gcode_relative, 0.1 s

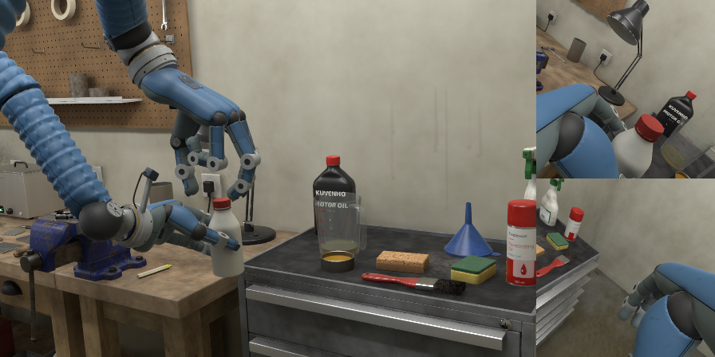R 628 -211 278, 0 2 -100, 17 -99 -1, 69, tips 26 28 197, 42 123 200, 11 123 199, -19 65 106. L 820 -72 108, 66 -59 -47, -67 -74 0, 63, tips 28 -29 198, 36 -117 200, 7 -118 199, -22 -112 193. Camera -217 -908 490, 81 55 -19, 55 -83 -6

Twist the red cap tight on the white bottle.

T1 G91 G1 X-1.9 Y-10.5 Z3.0 A0.0 B-0.1 C2.3 S69.7
T2 G91 G1 X22.5 Y-3.5 Z0.7 A-0.1 B0.1 C-1.3 S47.6
